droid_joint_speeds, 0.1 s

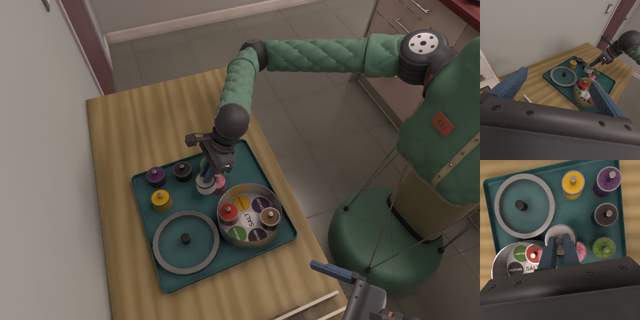R joints 68 49 -56 113 -120 96 53, 805 -250 141, 42 -1 -91, 0 -100 0, 14. L joints 61 52 -38 115 -91 51 -6, 791 176 340, 52 -79 -33, -84 -54 -3, 110. Torso joints 541. Camera 950 249 950, -26 -51 -82, -89 46 -1

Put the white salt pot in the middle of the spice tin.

[0.02, -0.17, -0.04, 0.29, 0.03, 0.12, 0.11, 0.94, 0.00, 0.00, 0.00, 0.00, 0.00, 0.00, 0.00, 0.00, 0.000]
